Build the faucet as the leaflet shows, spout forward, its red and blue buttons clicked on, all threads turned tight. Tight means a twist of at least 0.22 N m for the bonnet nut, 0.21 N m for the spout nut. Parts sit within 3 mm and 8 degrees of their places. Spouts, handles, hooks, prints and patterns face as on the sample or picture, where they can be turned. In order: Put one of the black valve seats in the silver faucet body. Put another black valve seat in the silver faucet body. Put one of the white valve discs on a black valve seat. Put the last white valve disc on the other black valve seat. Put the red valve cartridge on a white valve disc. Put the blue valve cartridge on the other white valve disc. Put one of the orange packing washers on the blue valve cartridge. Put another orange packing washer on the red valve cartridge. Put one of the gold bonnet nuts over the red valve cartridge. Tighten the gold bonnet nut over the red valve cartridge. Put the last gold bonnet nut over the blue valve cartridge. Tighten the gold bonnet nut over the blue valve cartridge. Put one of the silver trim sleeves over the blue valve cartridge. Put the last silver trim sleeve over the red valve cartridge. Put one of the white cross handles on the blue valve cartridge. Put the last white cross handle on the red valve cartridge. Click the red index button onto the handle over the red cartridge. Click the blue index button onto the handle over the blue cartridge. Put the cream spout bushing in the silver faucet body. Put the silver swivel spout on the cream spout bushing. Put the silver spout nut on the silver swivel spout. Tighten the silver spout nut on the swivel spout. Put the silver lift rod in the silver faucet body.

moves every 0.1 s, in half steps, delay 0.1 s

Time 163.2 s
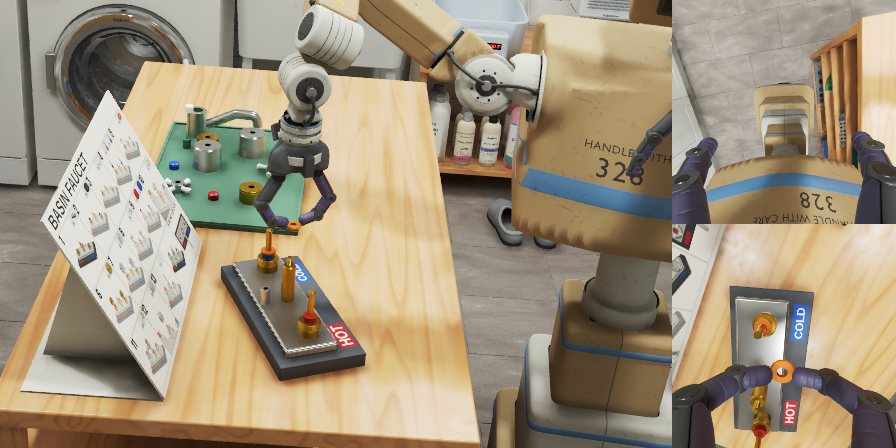C529 R505705608500600501591500542016t500482630i500515631e511618662 L632656581500600500401500511126t500575646i500426647e687591616

R529494403
R527496399
R522500403
R518502408
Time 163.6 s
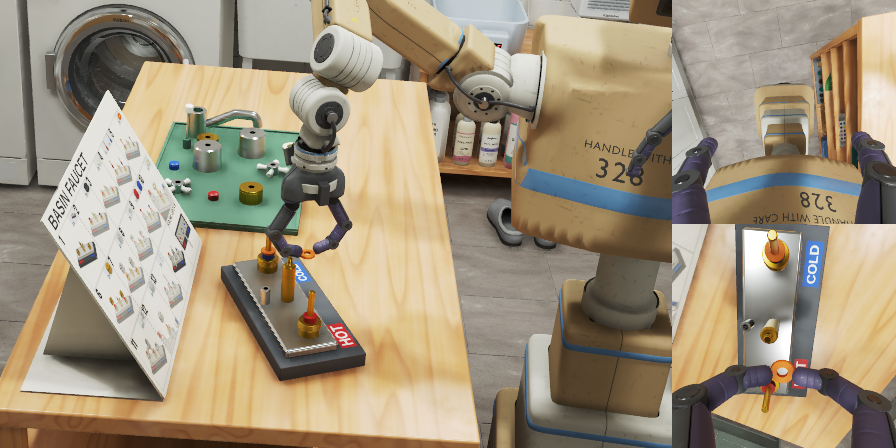C529 R510706590500600501591500542016t500482630i500515631e514615641 L633656581500600500401500511126t500575646i500426647e688591616

R511506429
R507510452
R502506476
R502498493
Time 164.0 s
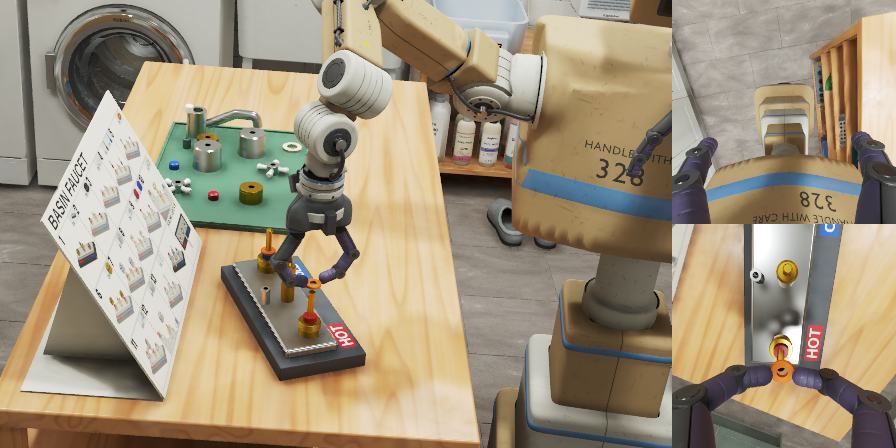C529 R511708578500600501591500542016t500482630i500515631e517616630 L632656581500600500401500511126t500575646i500426647e688591616

hold
hold
hold
hold
R500496503
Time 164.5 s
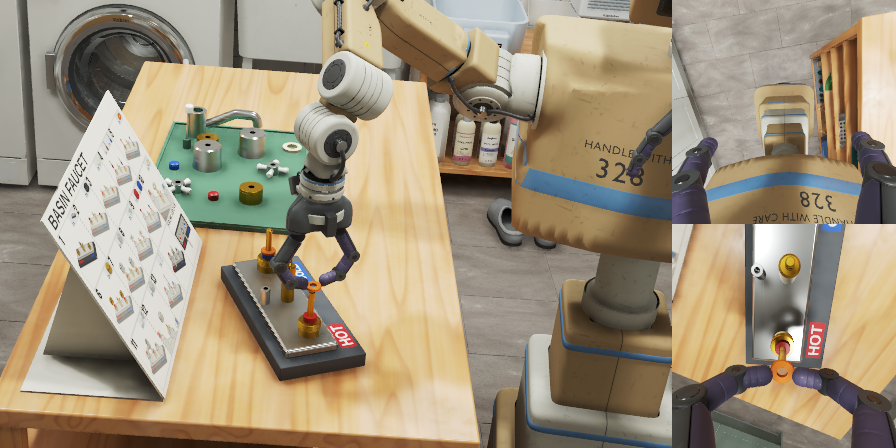C529 R511708578500600500591500542016t500482630i500515631e517616630 L633656581500600500401500511126t500575646i500426647e688591616

hold
hold
R502496503
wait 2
Rt500507497i500491496
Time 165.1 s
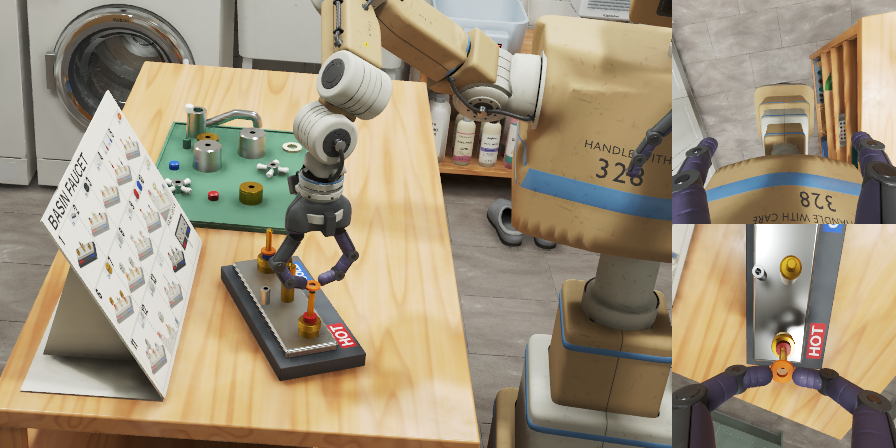C529 R511708578500600500591500542016t500482630i500515631e517616630 L633656581500600500401500511126t500575646i500426647e688591616

R502500503i500490495
R502504503t500508496
R502506503i500489494
R502506503
R502508503
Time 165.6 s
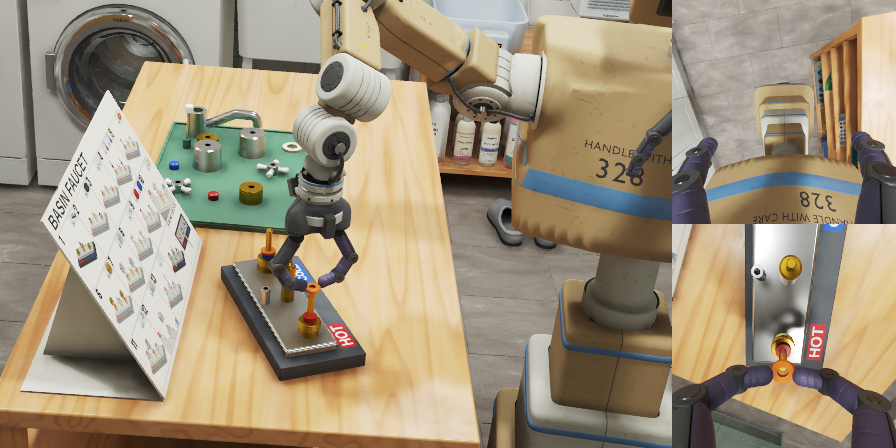C529 R511710578500600500591500542016t500482630i500515631e516616630 L633656581500600500401500511126t500575646i500426647e688591616

R504508502
R504508502
R501510502
R501512502
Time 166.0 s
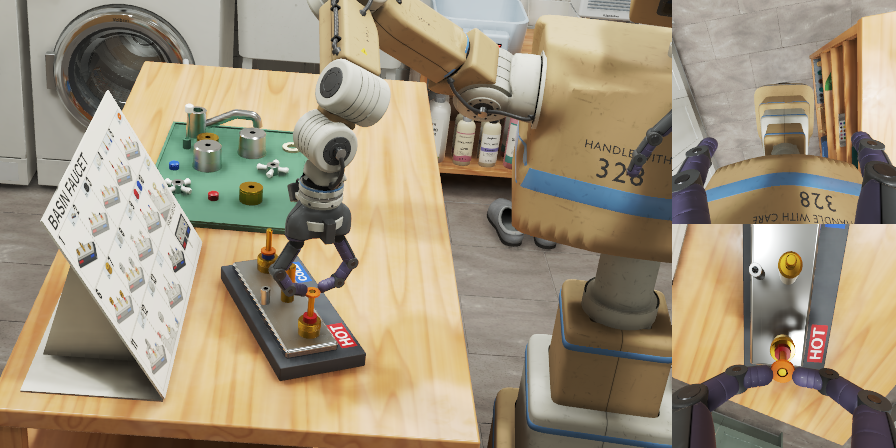C529 R511712578500600500591500542015t500483630i500515630e516618629 L633656581500600500401500511126t500575646i500426647e688591616

R502510503
R502510503
R502510503
R502510503
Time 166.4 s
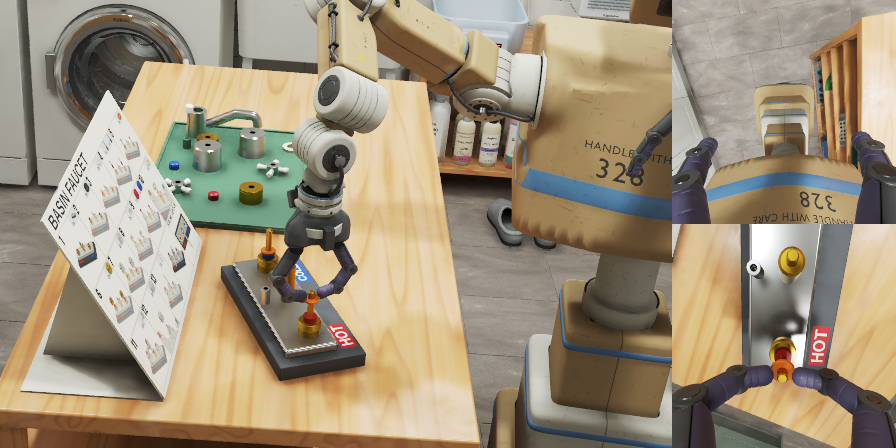C529 R511714578500600500591500542015t500483630i500515630e515619629 L633656581500600500401500511126t500575646i500426647e688591616

R502510503
R502510503
R502510503
R502510503
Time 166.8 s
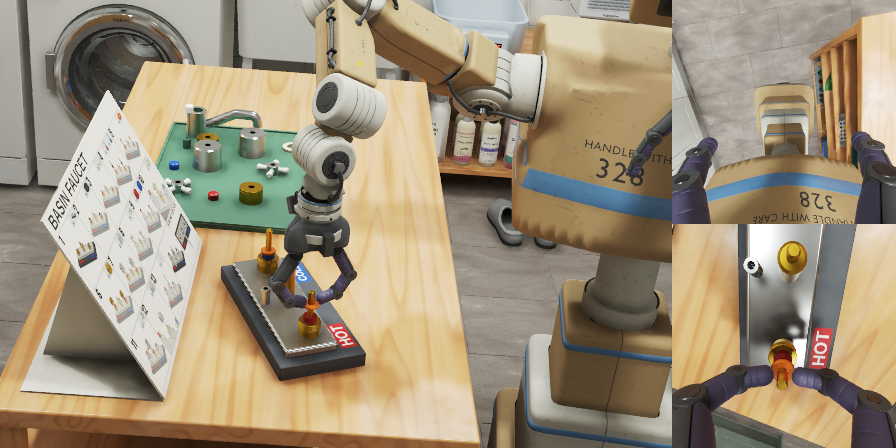C529 R511717578500600500591500542015t500483630i500515630e515620628 L633656581500600500401500511126t500575646i500426647e688591616

R502512503
R502512503
R501510502
R501510502
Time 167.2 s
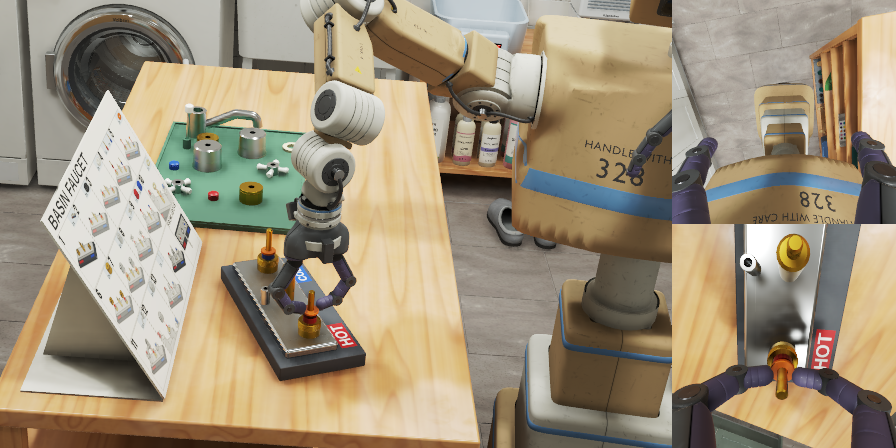C529 R511719578500600500591500542015t500483630i500515630e514621627 L633656581500600500401500511126t500575646i500426647e688591616

R502510503
R502510503
R501496502
hold
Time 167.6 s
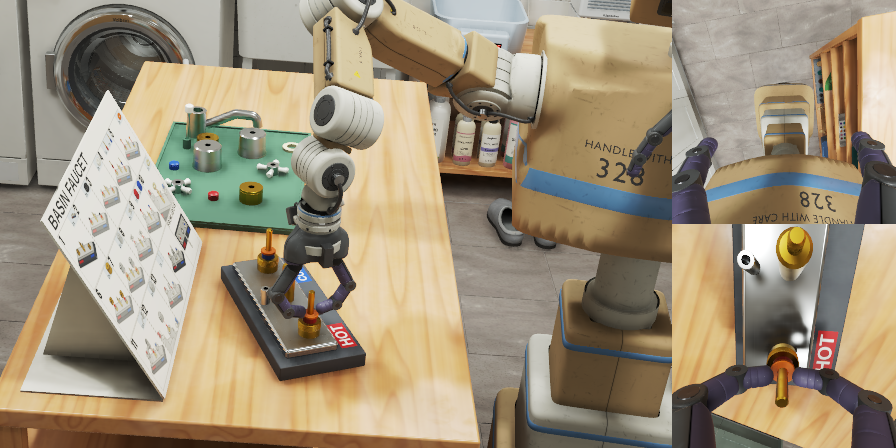C529 R511720578500600500591500542015t500483630i500515630e514622627 L633656581500600500401500511126t500575646i500426647e687591616

hold
hold
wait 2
R502498503500498500500t500505498i500492497
R502498503500496500500t500502499i500497499
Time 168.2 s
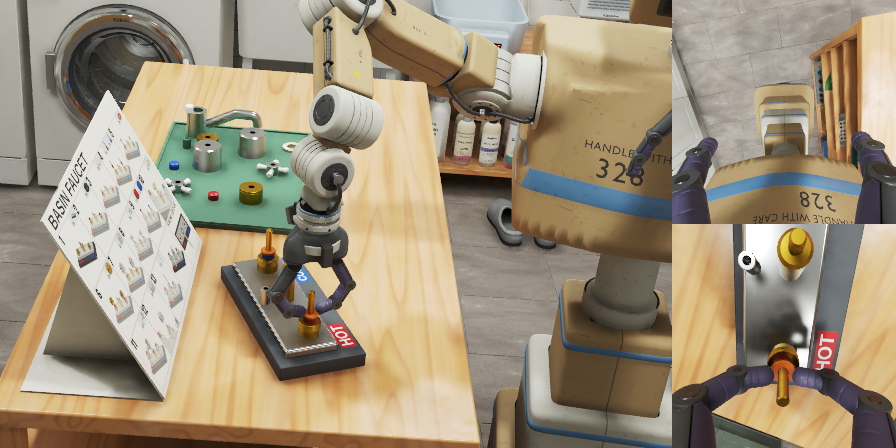C529 R511720578500600500590500543015t500483630i500515630e514622627 L633656581500600500401500511126t500575646i500426647e688591616

R502496503500496500500t500499500i500501500
R502496503500496500500t500497500i500503500
R502496503500494500500t500494500i500506500
Rt500494500i500507500
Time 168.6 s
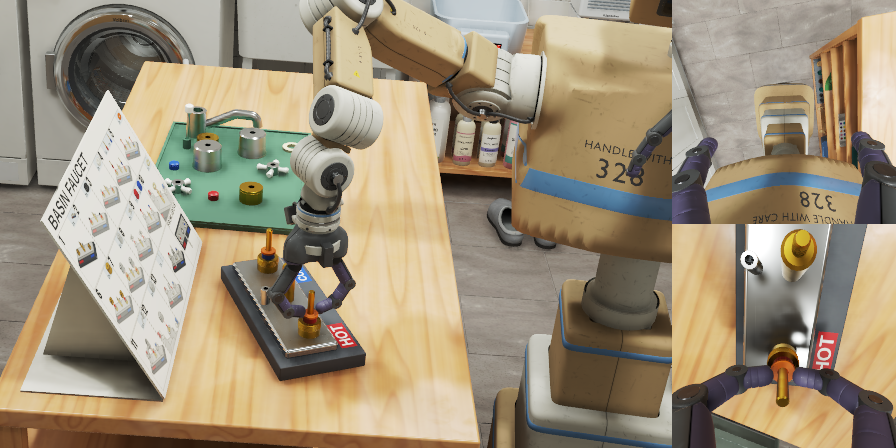C529 R511720578500600500589500546021t500480630i500517630e514621627 L632656581500600500401500511126t500575646i500426647e688591616

R503496500498498501500
hold
hold
hold
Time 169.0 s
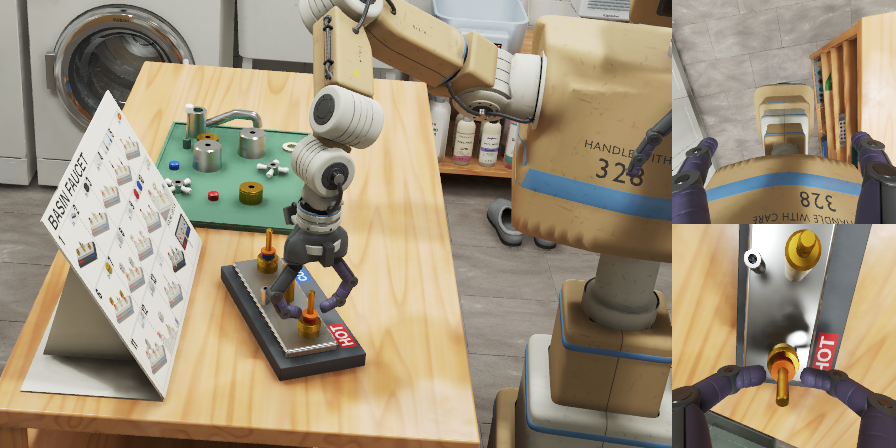C529 R511720578500600500588500547030t500476630i500522630e514621627 L633656581500600500401500511126t500575646i500426647e688591616

R502476503t500496500i500505500
R502452506t500490502i500511502
R495434524500498500500
R487430542500496500500
R474450572500492500500
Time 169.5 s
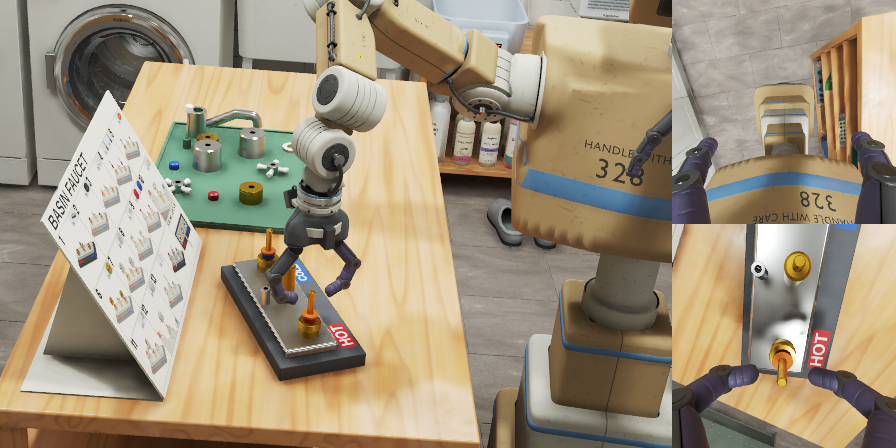C529 R509708582500600499588501548049t500467632i500532632e515616635 L633656581500600500401500511126t500575646i500426647e688591616

R465476597503490500500
R464492608503490500500
R465496607501490502500
R468498607501490502500
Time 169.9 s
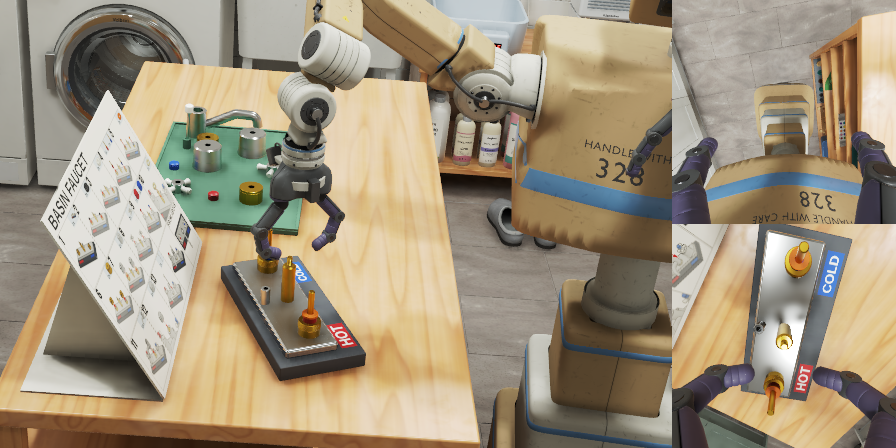C529 R501705603500600499584501554051t500466632i500533632e511618656 L632656581500600500401500511126t500575646i500426647e688591616

R469500609503490500500
R472504612503490500500
R472508612503490500500
R474516608503490500500
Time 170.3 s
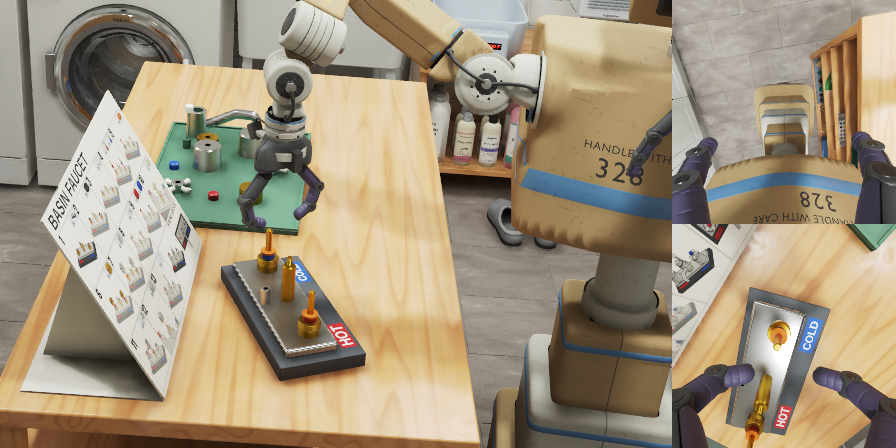C529 R496706623500600499580500560051t500466632i500533632e514619675 L633656581500600500401500511126t500575646i500426647e688591616

R474524608501490502500
R475526607501490502500
R478526607501490502500
R480526606501490502500
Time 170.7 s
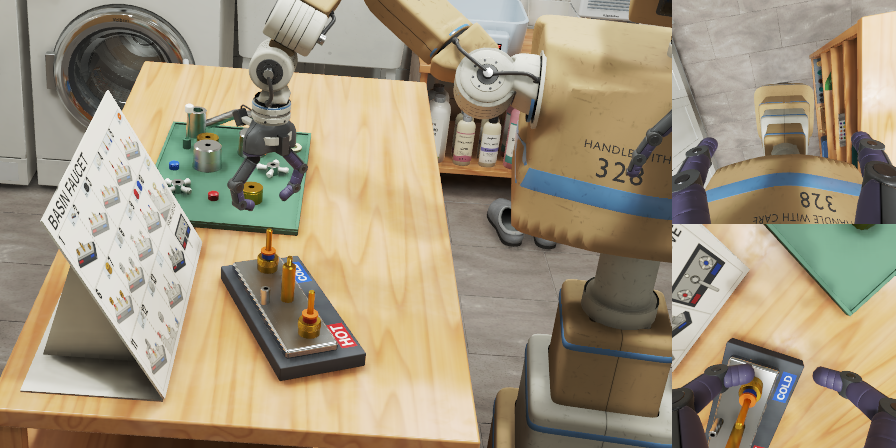C529 R489713649500600499575500566051t500466632i500533632e521619689 L633656581500600500401500511126t500575646i500426647e688591616

R480526606501490502500
R482526606501490502500
R482526606501490502500
R484526605501490502500
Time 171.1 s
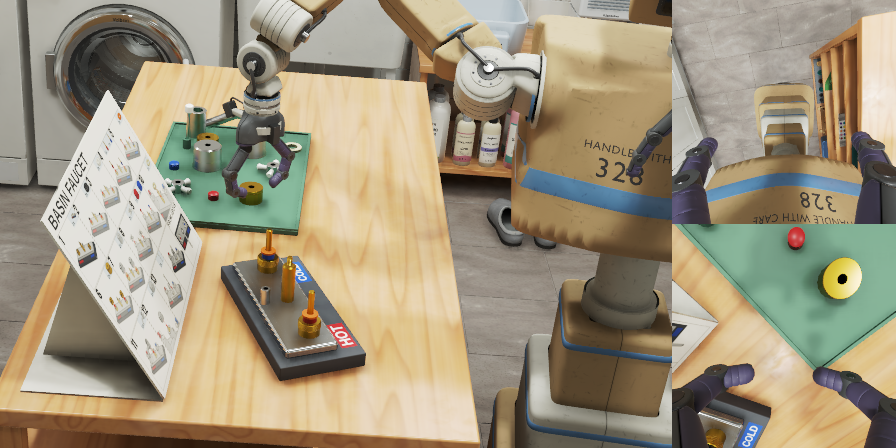C529 R485718669500600499570501571051t500466632i500533632e526621697 L633656581500600500401500511126t500575646i500426647e688591616

R486524598501492502500
R492520579501494502500
R495518556501494502500
R499510528
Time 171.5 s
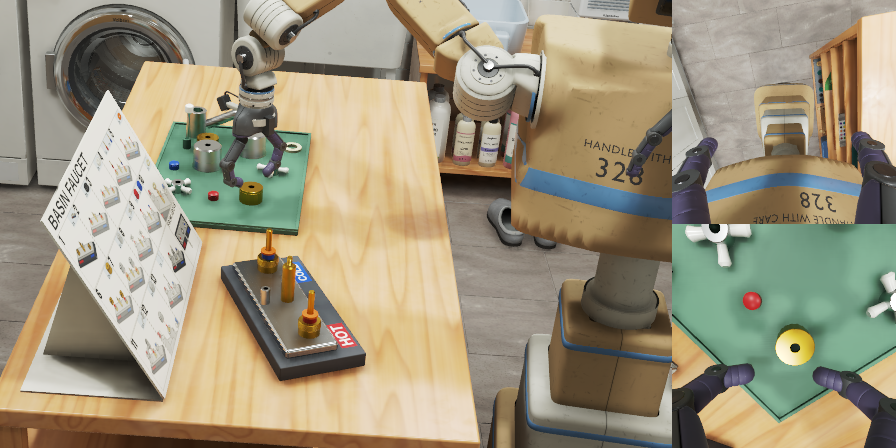C529 R482724689500600499566501575051t500466632i500533632e528623700 L633656582500600500401500511126t500575646i500426647e688591616

hold
hold
hold
hold
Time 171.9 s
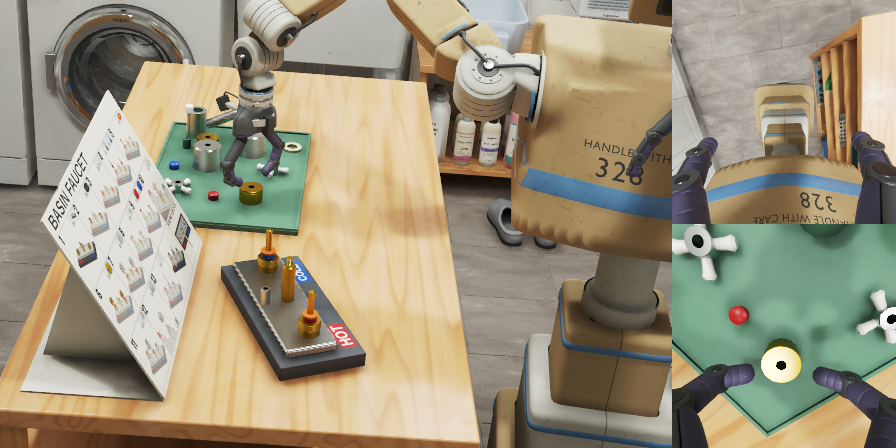C529 R481725690500600500566501576051t500466632i500533632e528623700 L633656581500600500401500511126t500575646i500426647e688591616

hold
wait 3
R502506499
R502516499
R502522499
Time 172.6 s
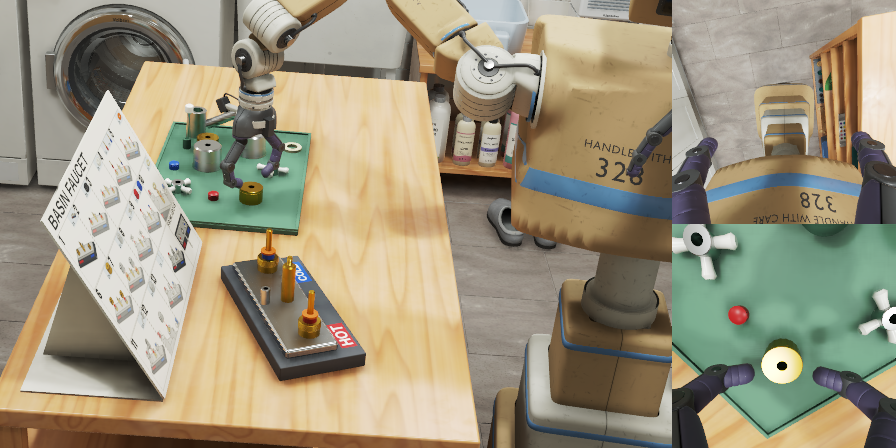C529 R481728689500600500565500576051t500466632i500533632e527624700 L633656581500600500401500511126t500575646i500426647e688591616

R503522500
R503518500
R501514502
hold
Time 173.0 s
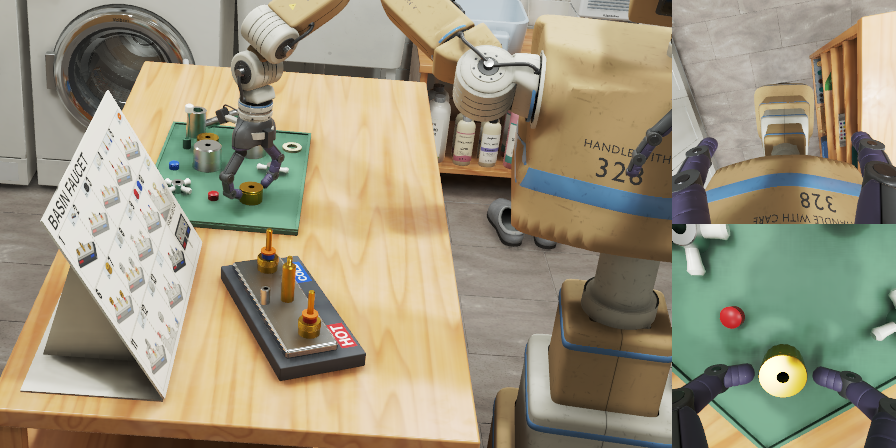C529 R481732689500600499566501576051t500466632i500533632e525627701 L633656581500600500401500511126t500575646i500426647e688591616

hold
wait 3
Rt500506498i500495498
hold
Rt500504499
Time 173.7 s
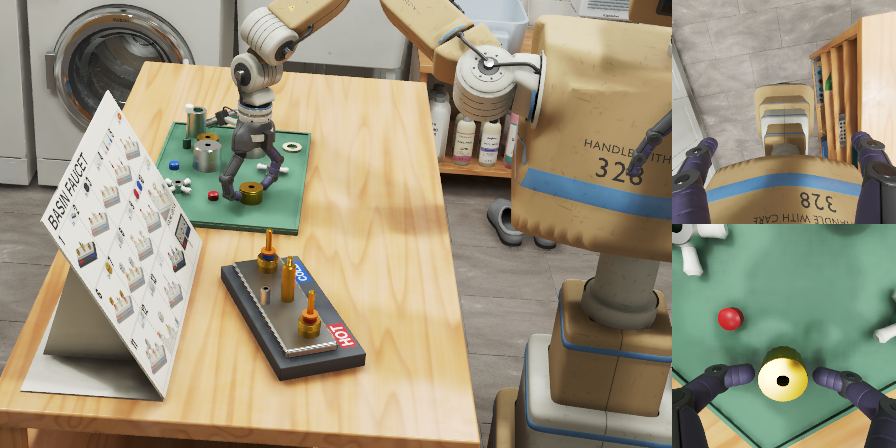C529 R481732689500600500566501576045t500469631i500531631e525627701 L633656581500600500401500511126t500575646i500426647e688591616

Rt500505500i500495500
Rt500507500i500495500
Rt500501500i500495500
Rt500502498i500496498
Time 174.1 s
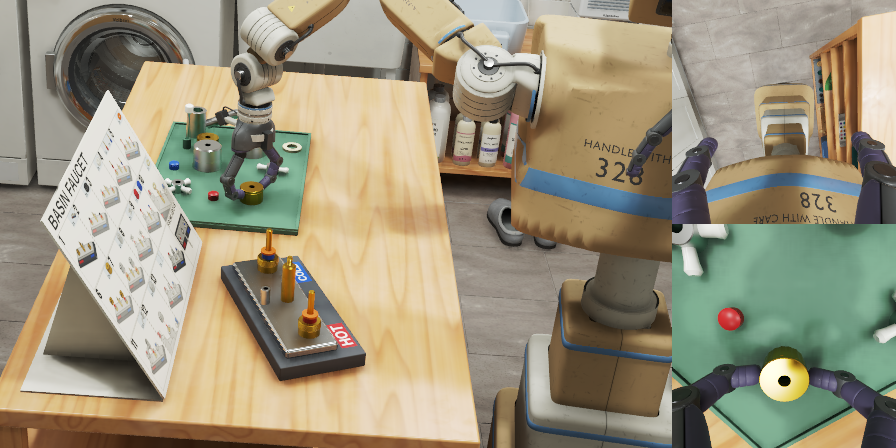C529 R481732689500600500566500576037t500473631i500527631e525627701 L633656581500600500401500511126t500575646i500426647e688591616

R503498500t500505497i500491496
Rt500509496i500488494
hold
Ri500488495
hold
